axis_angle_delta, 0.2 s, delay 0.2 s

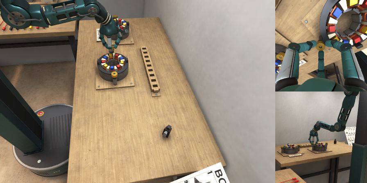R 507 33 89, 1 0 -100, -97 -25 -1, 29, tips 0 -23 151, 19 11 152, -20 11 151. Base. Camera 388 -712 665, 22 58 -78, 95 -30 5

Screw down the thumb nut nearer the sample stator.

position: 0.1 0.1 0.0; rotation: -0.01 0.04 1.00 19.7; gripper: 3.2; thumb: 0.0 0.0 0.1; index: 0.2 0.1 0.1; middle: -0.1 0.1 0.1
